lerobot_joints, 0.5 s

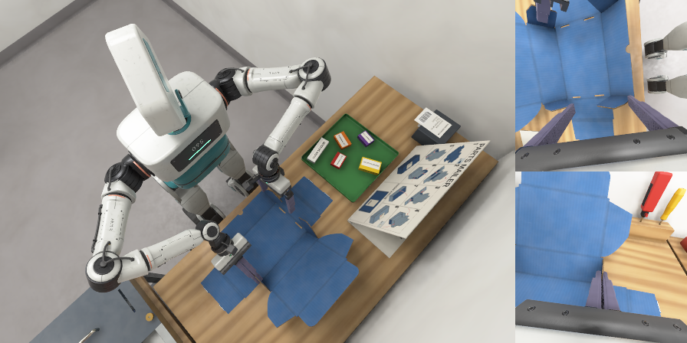R joints 115 39 -127 124 -141 63 105, 556 -166 62, 76 1 -65, 0 -100 0, 2. L joints 115 33 -103 118 -84 75 -6, 420 83 90, 22 -7 -97, -97 -1 -22, 126. Torso joints 287. Base. Camera 655 -131 1212, -30 20 -93, 72 69 -8
{"right_j1.pos": 115.2, "right_j2.pos": 39.0, "right_j3.pos": -127.3, "right_j4.pos": 124.3, "right_j5.pos": -140.9, "right_j6.pos": 63.2, "right_j7.pos": 104.9, "right_grip.pos": 1, "left_j1.pos": 115.0, "left_j2.pos": 32.5, "left_j3.pos": -103.4, "left_j4.pos": 117.8, "left_j5.pos": -83.7, "left_j6.pos": 75.4, "left_j7.pos": -5.9, "left_grip.pos": 98, "t1.pos": 286.6, "forward.pos": 0.0, "left.pos": 0.0, "turn_left.pos": 0.0}

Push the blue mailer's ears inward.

{"right_j1.pos": 115.1, "right_j2.pos": 39.0, "right_j3.pos": -127.4, "right_j4.pos": 124.3, "right_j5.pos": -140.9, "right_j6.pos": 63.2, "right_j7.pos": 104.8, "right_grip.pos": 0, "left_j1.pos": 115.0, "left_j2.pos": 29.8, "left_j3.pos": -103.3, "left_j4.pos": 105.1, "left_j5.pos": -80.7, "left_j6.pos": 76.5, "left_j7.pos": -16.1, "left_grip.pos": 98, "t1.pos": 285.2, "forward.pos": 0.0, "left.pos": 0.0, "turn_left.pos": 0.0}
